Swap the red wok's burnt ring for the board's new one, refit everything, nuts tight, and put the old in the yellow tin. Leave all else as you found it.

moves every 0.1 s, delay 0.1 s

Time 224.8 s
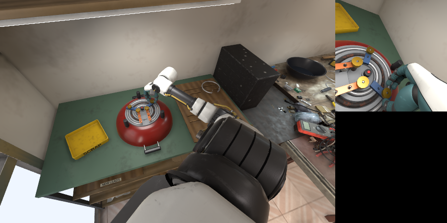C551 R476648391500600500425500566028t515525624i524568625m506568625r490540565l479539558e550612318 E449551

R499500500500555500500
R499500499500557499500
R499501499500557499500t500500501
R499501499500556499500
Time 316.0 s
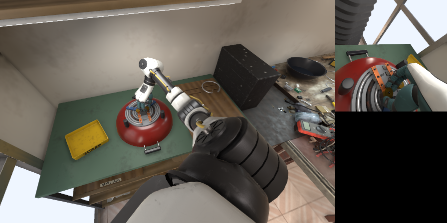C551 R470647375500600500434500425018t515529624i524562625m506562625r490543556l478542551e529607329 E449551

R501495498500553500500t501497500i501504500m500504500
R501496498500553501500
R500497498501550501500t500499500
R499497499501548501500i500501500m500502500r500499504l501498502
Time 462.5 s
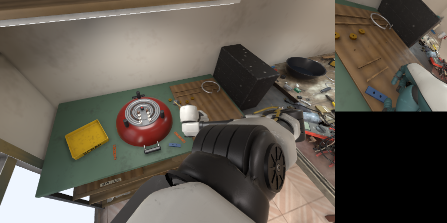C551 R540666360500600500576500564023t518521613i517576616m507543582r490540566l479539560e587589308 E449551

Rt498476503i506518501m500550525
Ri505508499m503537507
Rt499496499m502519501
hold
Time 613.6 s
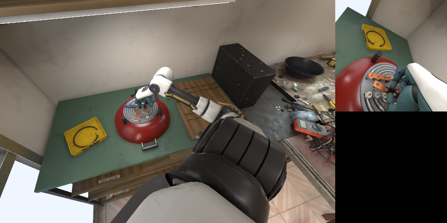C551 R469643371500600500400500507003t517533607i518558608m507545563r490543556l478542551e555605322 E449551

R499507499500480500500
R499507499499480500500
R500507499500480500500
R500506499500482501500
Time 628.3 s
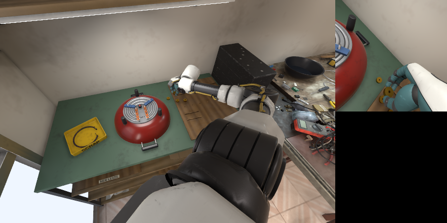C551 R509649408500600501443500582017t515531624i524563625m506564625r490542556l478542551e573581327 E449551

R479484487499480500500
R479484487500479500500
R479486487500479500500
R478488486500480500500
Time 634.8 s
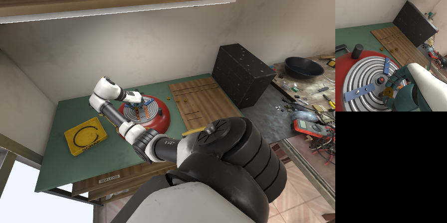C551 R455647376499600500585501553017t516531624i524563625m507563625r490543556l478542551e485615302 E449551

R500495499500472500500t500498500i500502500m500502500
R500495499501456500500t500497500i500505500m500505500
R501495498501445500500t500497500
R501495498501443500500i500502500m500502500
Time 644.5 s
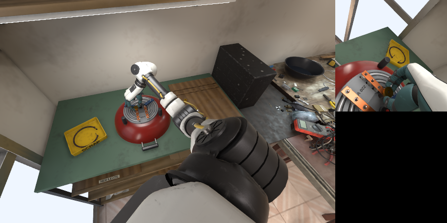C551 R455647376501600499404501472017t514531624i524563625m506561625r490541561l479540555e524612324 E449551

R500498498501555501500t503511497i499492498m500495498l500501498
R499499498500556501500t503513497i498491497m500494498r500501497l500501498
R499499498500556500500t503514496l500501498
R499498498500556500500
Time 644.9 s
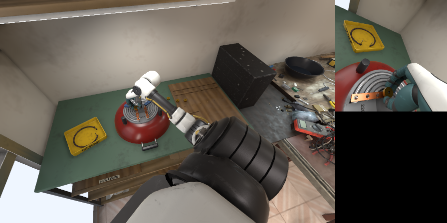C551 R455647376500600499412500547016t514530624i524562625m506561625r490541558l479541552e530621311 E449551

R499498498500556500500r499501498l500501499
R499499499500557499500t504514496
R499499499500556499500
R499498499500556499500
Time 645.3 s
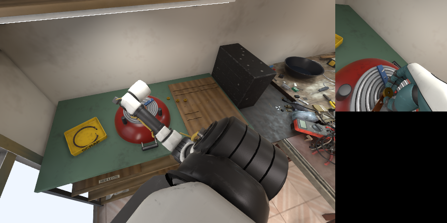C551 R455647376498600499471500596016t514530624i524562625m506561625r490542556l478542551e513628298 E449551

R499499499500556499500
R499499499500556498500
R499498499499556498500
R499498499499555499500
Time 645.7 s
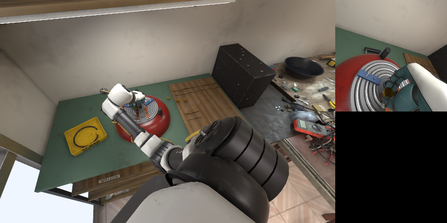C551 R455648376498600500546501589016t514530624i523562625m506560625r490542556l478542551e495623296 E449551

R499498499500548499500
R499498499500538499500
R499498499499522499500
R499498499499509499500t505515496r500501500
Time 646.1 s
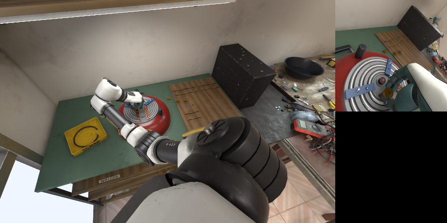C551 R455648376499600501584500554016t514530624i523562625m506561625r490542556l478542551e485616302 E449551

hold
hold
R499497499499496500500t504511497i499494498m500496498
R499496499499489500500t501504499i500498499m500499499
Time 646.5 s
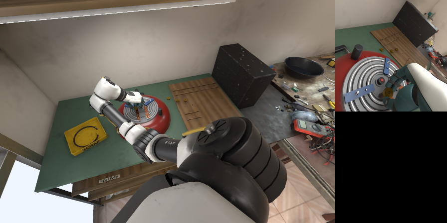C551 R455647376499600501585500553016t514530624i523562625m506561625r490543556l478542551e485615302 E449551

R499496499499472500500t500499500i500501500m500501500
R499495499500455499500t499497500i500503500m500503500
R500495498500444499500t500495500i500505500m500504500
R500495498500443500500m500503500
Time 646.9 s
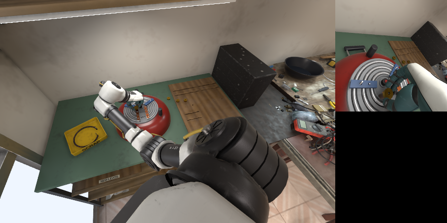C551 R455647376499600500545501589023t514526624i524565625m506564625r490543556l478542551e495623296 E449551

R500496498500443500500t500499500m500504500r500499501l500500501
R500496499500443500500t501500500i500501500r500498503l500499504
R500497499500443500500t501501500i500501500r500497504l500499503
R500498498500443500500r500499506l501498505
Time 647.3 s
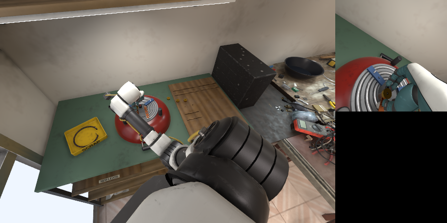C551 R455646376500600500468500595028t514525624i524568625m506568625r490541559l478541554e513627299 E449551

R499499498500443500500l500500503
R499499498499443501500r500499503l500500502
R500499499499443500500r500500502l500500502
R500500499499443500500r500500502
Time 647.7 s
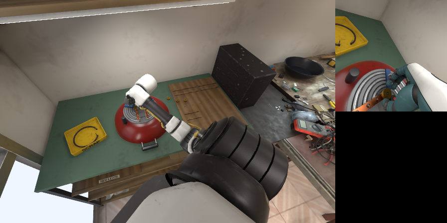C551 R455646376501600500410501543028t515525624i524568625m506568625r490540564l478540557e530621313 E449551

R500501499499445500500
R500500499498445500500r500500501
R500500499498445500500r500500501
R499500499499445501500l501499501
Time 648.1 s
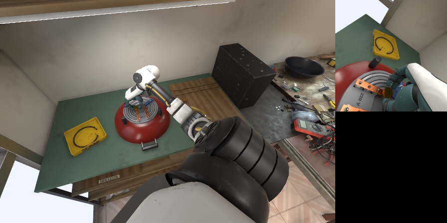C551 R455647376501600500405501468028t515525624i524568625m506568625r490540566l478540559e523612324 E449551

R499500499499451501500
R500499498499460500500
R500498498500476500500
hold
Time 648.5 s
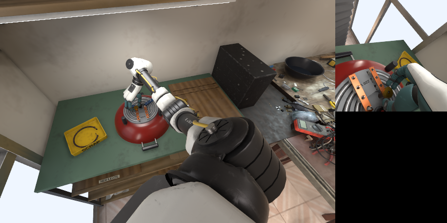C551 R455647375500600499437500423028t515525624i524568625m506568625r490540566l479539560e507604329 E449551

hold
hold
hold
hold
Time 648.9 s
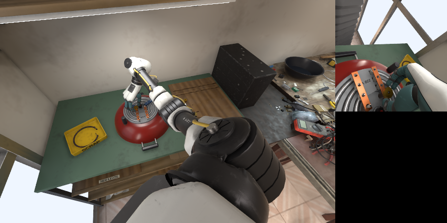C551 R455647376500600500438500422028t515525624i524568625m506568625r490540566l479539560e506604329 E449551

Rt500505500i500496500m500496500
hold
R501498498t500505500i500496500m500496500
R501499498500501500500t500499500i500495500m500496500
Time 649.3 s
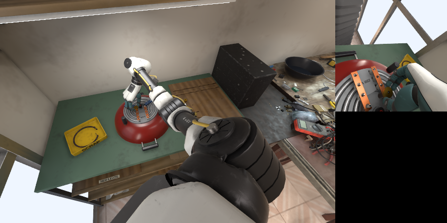C551 R455647376500600500438500422021t515529625i524565625m506564625r490540566l479539560e507604329 E449551

R501499498500502500500t500499500m500496500
R500498498500503500500t501504499i500499500m501500500
R501498499500508500500t501511497i499499499m500499499r500501498l500500498
R501498499500515500500t502515496i499495498m500495497r500500497l501500497
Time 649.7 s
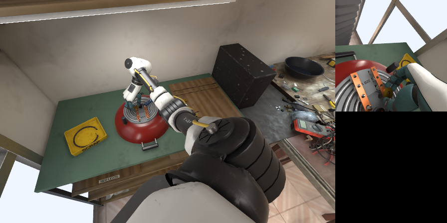C551 R455647376500600500433500425019t515529624i524563625m506563625r490540566l479539559e509605329 E449551

R501498499501531500500i499493498m499493497r500500497
R500498499501545500500t502513497r500500497l501501497
R500498498500553500500m500494498r500500497
R500498498500555500500i498492497r500500497l500500498
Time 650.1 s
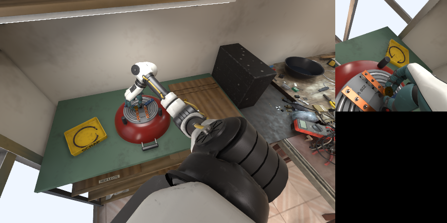C551 R455648376501600500404501472016t514531624i524563625m506562624r490540562l479540555e525612324 E449551

R499498498500556500500r500500497l500500498
R499498498500556501500
R499498498500556501500m500495498r500501497l500501498
R499498499500556500500
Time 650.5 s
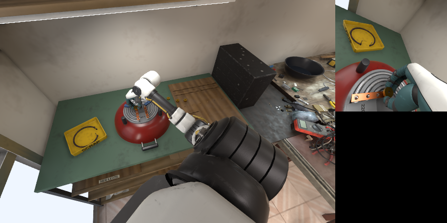C551 R455648376500600499412500547016t514531624i524563625m506562625r490540558l479540553e530621311 E449551

R499498499500557499500
R499498499501556499500r500501499l500501499
R499498499501556499500
R499498499500557499500
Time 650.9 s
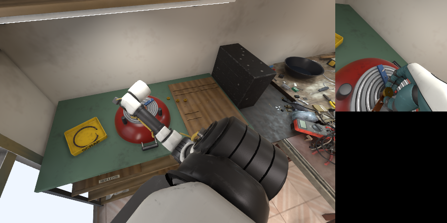C551 R455648376499600500471500596016t514531624i524563625m506562625r490541557l478541551e513628297 E449551

R499498500500556499500t503513496r499501499
R499498500500556499500
R499498499500556499500
R499498499500555499500
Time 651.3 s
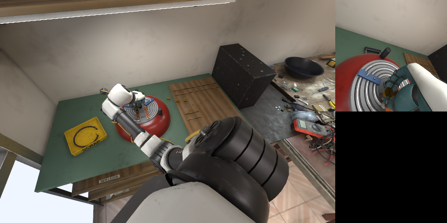C551 R455648376498600500546501589016t514530624i524562625m506561624r490542556l478542551e495623296 E449551

R499498499499548499500
R499498499499537499500
R500497499499522499500
Rt505514496i499494498r500501499
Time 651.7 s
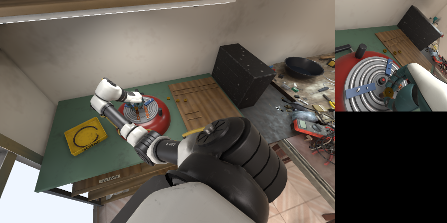C551 R455648376499600501584500554016t513530624i524562625m506561624r490542556l478542551e485616302 E449551

hold
hold
R500497499500496500500t502507498i499497499m500498499
R500496499500489500500t499500500i499500500m500500501r500499500
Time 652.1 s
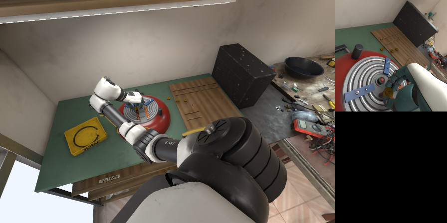C551 R455648376499600501584500554017t514530624i524562625m506561624r490543556l478542551e485616302 E449551

R499495499499472499500t499498500i500502500m500502500
R499495499499455499500t500496500i500504500m500504500
R500496499500445499500m500503499
R501496498500444500500i500502500
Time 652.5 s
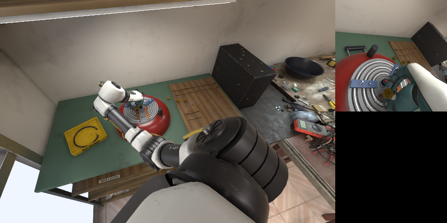C551 R455647376500600500545500589024t514526624i524566625m506565625r490542556l478542551e495623296 E449551

R501496498500443500500m500502500r500500502l500499501
R500496498500443500500i500501500l500499503
R500497499500444500500t501500500m500502501r500499506
R499498499500444500500i500502501r500499504l501499506
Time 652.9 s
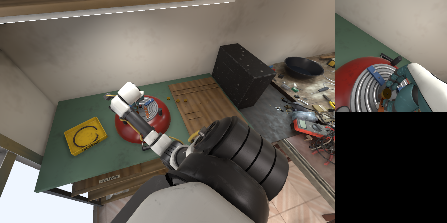C551 R455646376500600500468500595027t514526624i524567625m506567625r490541559l478540554e513627299 E449551

R499499498499443501500
R499499498499443500500r500500502
R500500498499443500500r500500502l500500502
R500500499499444500500r500500502
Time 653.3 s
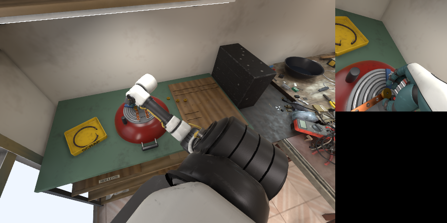C551 R454646376501600501410501543028t514526624i524568626m506568625r490541563l479540559e530621312 E449551

R500500499499444501500r500500502
R500500500498445501500r500500502
R500501500498445500500
R500500499499445500500
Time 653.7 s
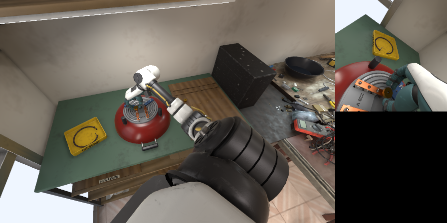C551 R455647376501600500405501468028t514526624i524568626m506568625r490541565l478540559e523612324 E449551

R499499498500451500500
R499499498500460500500
R500499498499476500500
R501498498
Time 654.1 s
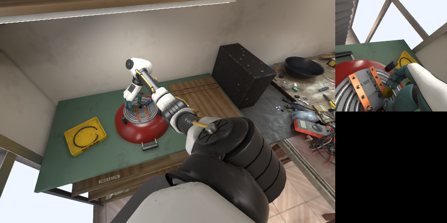C551 R455648376500600499437500423028t514526624i524568626m506568625r490541565l478540559e507604329 E449551

hold
R501498498501500500500
hold
hold
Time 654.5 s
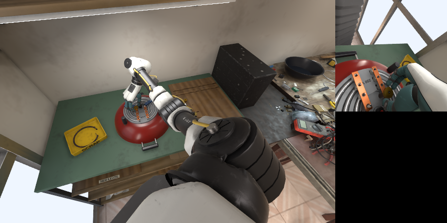C551 R455648376500600500438500421028t514526624i524568626m506568625r490541565l478540559e506604329 E449551

R500498499t501505500i500494500m500495500
R500498499500501500500
Rt500505500i500494500m500495500
R501498498500501500500t500501500i500498500m500499500
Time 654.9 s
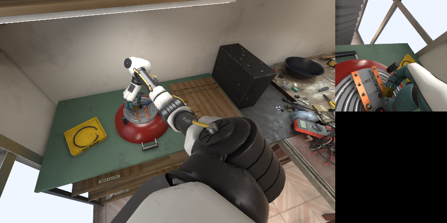C551 R455648376500600500437500422020t515529625i524563626m506563626r490541565l478540559e507604329 E449551

R501498498500502500500t501506498i499496498m500498498l501500499
R500498498500503500500t501512497i499494498m500495498r500500497l501500497
R500498498500508500500t502514496i499493498m500494498
R500498498500515500500r500500497l500500497
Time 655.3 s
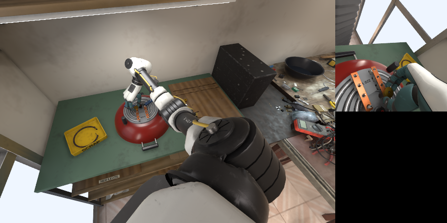C551 R455648376500600499433500426017t515530624i524562625m506563625r490541563l479540557e508605329 E449551

R500498499501531500500t502514496i499493498m500493498r500500497l500500498
R500498499501545500500l500500498
R501498498500553500500r500500497l501501498
R500498498500555500500
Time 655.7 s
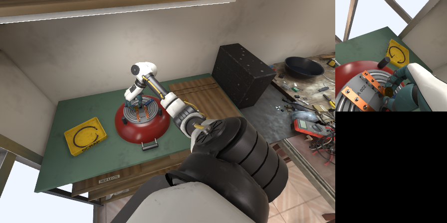C551 R455648376501600500404501471017t515530624i524562625m506562625r490541560l479540554e525612324 E449551

R500499499500556500500i498493498m500493497r500501497l500501498
R499498498500556501500
R499498498500556501500
R499498499500556500500r500501499l500501498
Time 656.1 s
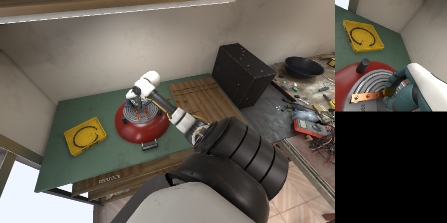C551 R455648376500600499412500548017t514530624i524562625m506562625r490541557l479541552e530621311 E449551

R499498499500556499500
R499498499500556499500
R500498499500556499500t503514496r499501499
R500499499500556499500
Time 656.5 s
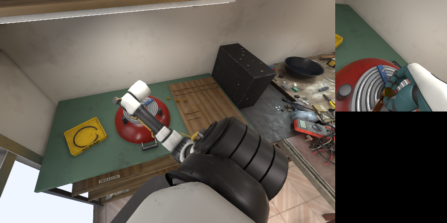C551 R455648376498600499471501596017t515530624i524562626m506562625r490542556l478542551e514628298 E449551

R499499499500556498500
R499498499500556498500
R499498499500556499500
R499498499500555499500
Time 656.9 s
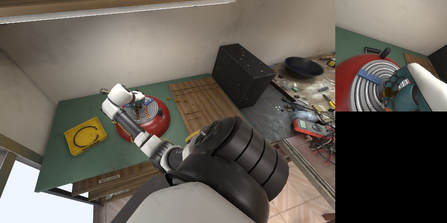C551 R455648376498600500546501589017t515530624i524561625m506562625r490543556l478542551e495623296 E449551

R500498499499547499500
R500498499499537499500
R500498499499522499500
hold
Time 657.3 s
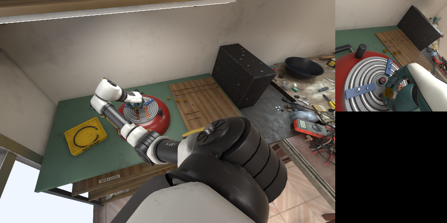C551 R455648376499600501584500554017t514530624i523561625m506562625r490543556l478542551e485616302 E449551

hold
hold
R500497499499496500500t502508498i500497499m500497499
R500496499499489500500t499500500i500499500m500499500
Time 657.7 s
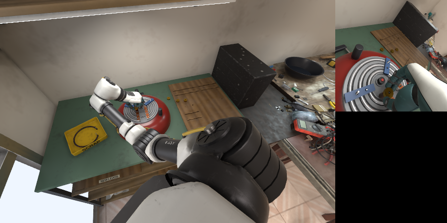C551 R455648376499600500584500554017t515530624i524561625m506562625r490543556l478542551e485615302 E449551

R500496499500472500500t500498500i500502500m500502500
R500495499500455500500t500496500i500504500m500504500
R501496497500446500500i500505500m500505500
R501496498500444500500t500498500
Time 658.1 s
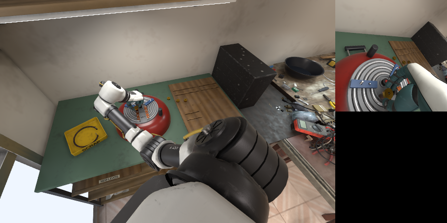C551 R455647376499600499545501589025t514525624i524565625m506566625r490543556l478542551e495623296 E449551

R500496498500443500500i500503500r500499504l500498503
R500496499501443500500t501500500i500502500l500499503
R500497499501443500500r501497504l501498506
R500499499500443500500r500499505l501499503
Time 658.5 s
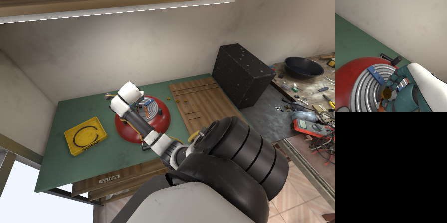C551 R455646376500600500467500595028t515525624i524568626m506568626r490541560l478540554e513628298 E449551

R499499498499443500500r500499505l500500502
R499499498499443500500r500501503l500500502
R500499498499443500500r500500502
R500500499499443501500
